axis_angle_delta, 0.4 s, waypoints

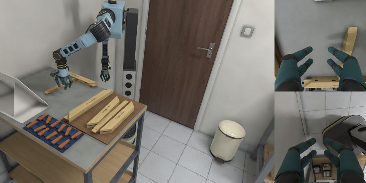R 149 -280 572, 0 0 -100, -83 56 0, 20, tips 19 -18 131, 19 18 131, -19 18 131, -19 -18 131. L 313 469 930, 1 -1 -100, 86 -50 1, 38, tips 19 27 131, 19 -27 131, -19 -27 131, -19 27 130. Base. Camera -119 1602 1634, -4 -85 -53, -100 0 8

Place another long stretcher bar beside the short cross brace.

right position: 0.0 0.0 0.0; gripper: 2.0; thumb: 0.0 0.0 0.0; index: 0.0 0.0 0.0; middle: 0.0 0.0 0.0; ring: 0.0 0.0 0.0
left position: -13.5 11.5 0.7; rotation: 0.27 0.04 -0.96 1.3; gripper: 3.8; thumb: 0.0 0.0 0.0; index: 0.0 0.0 0.0; middle: 0.0 0.0 0.0; ring: 0.0 0.0 0.0
base: 0.0 0.0 0.0
